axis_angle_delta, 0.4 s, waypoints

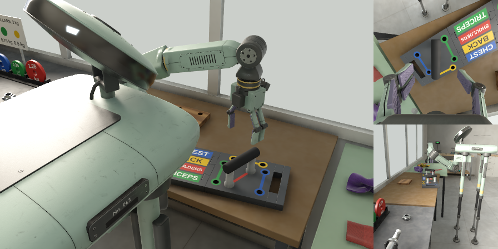R 558 -104 204, 0 0 -100, 25 97 0, 90. Base. Camera -262 -488 791, 69 49 -53, 58 -81 -1

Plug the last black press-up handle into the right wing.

done
